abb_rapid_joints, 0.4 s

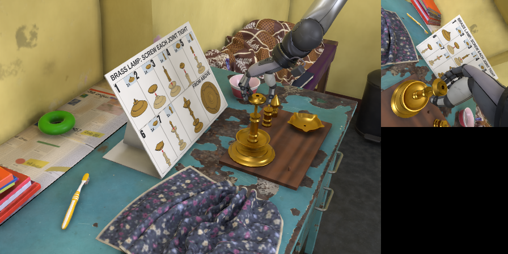R joints 146 48 4 117 55 37 -79, 489 -303 190, 0 0 -100, 91 -41 0, 43, tips 12 10 104, 17 65 105, 3 65 106, -11 59 102. Torso joints 813. Base. Camera 750 629 734, -8 -83 -55, -100 9 1
MoveAbsJ [146.1,48.1,4.1,116.7,55.1,36.9,-78.8], vmax, fine, tool0;
g_MoveTo 42.9;
Set_thumb [12.0,9.8,104.4];
Set_index [17.3,65.5,105.4];
Set_middle [2.7,65.3,105.7];
Set_ring [-10.8,58.8,101.9];
Set_torso [812.8];
Set_base [0.0,0.0,0.0];

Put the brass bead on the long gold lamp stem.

MoveAbsJ [145.0,48.7,4.5,116.6,53.0,37.3,-77.5], vmax, fine, tool0;
g_MoveTo 28.4;
Set_thumb [13.1,24.9,102.3];
Set_index [16.9,56.2,104.2];
Set_middle [3.1,59.2,104.4];
Set_ring [-10.8,58.7,101.9];
Set_base [-0.2,-0.1,0.0];
